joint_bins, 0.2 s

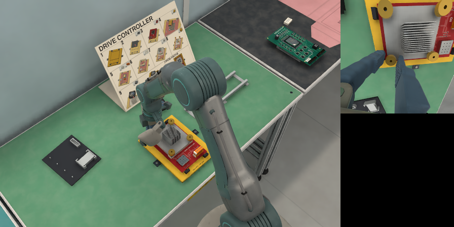R joints 7 37 107 2 41 -83, 536 -57 52, -9 3 -100, -96 27 9, 31. Torso joints 175. Base. Camera -120 407 1273, 46 -38 -80, -63 -78 1

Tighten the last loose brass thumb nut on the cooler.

126 128 128 115 127 54 87 128 128 128 128
